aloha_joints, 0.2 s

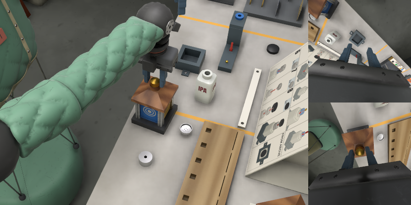R joints 119 35 -106 117 -69 80 -8, 642 -46 963, 1 0 -100, 100 -9 1, 34. L joints 114 50 -92 117 -70 97 -86, 643 185 1042, 1 0 -100, -44 90 -1, 46. Torso joints 481. Camera 886 -811 1873, -19 59 -78, 95 31 0
[1.987, 0.867, -1.609, 2.045, -1.217, 1.688, -1.498, 0.42, 2.073, 0.605, -1.856, 2.034, -1.210, 1.403, -0.141, 0.31, 0.481]

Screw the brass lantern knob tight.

[1.987, 0.867, -1.609, 2.045, -1.217, 1.688, -1.498, 0.42, 2.034, 0.613, -1.812, 2.034, -1.234, 1.438, -0.588, 0.31, 0.481]
